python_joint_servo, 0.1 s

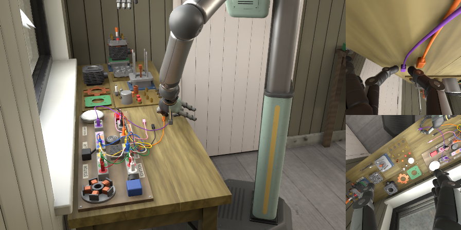R joints 127 -2 -118 79 -68 42 80, 545 39 455, 0 0 -100, 0 100 0, 126, tips 0 -75 145, 23 74 147, 0 74 147, -23 74 147. L joints 47 65 -112 104 -6 5 -59, 327 201 16, 15 -65 -75, 98 19 3, 19, tips 0 19 145, 23 -103 129, 0 -18 146, -23 -99 132. Torso joints 910. Base. Camera -32 1587 686, 22 -88 -43, -97 -24 -1
right.servo_j([2.222, -0.042, -2.065, 1.379, -1.189, 0.735, 1.399])
right.gripper.move(0.126)
right.move_thumb(0.000, -0.075, 0.145)
right.move_index(0.023, 0.074, 0.147)
right.move_middle(0.000, 0.074, 0.147)
right.move_ring(-0.023, 0.074, 0.147)
left.servo_j([0.821, 1.142, -1.955, 1.821, -0.102, 0.087, -1.026])
left.gripper.move(0.019)
left.move_thumb(0.000, 0.019, 0.145)
left.move_index(0.023, -0.103, 0.129)
left.move_middle(0.000, -0.018, 0.146)
left.move_ring(-0.023, -0.099, 0.132)
torso.move(0.910)
base.move(0.000, 0.000, 0.000)

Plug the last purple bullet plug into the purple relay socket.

right.servo_j([2.223, -0.044, -2.067, 1.375, -1.190, 0.738, 1.396])
left.servo_j([0.819, 1.137, -1.957, 1.815, -0.105, 0.080, -1.024])
left.gripper.move(0.017)
left.move_thumb(0.000, 0.017, 0.145)
left.move_index(0.023, -0.102, 0.128)
left.move_middle(0.000, -0.015, 0.146)
left.move_ring(-0.023, -0.102, 0.129)
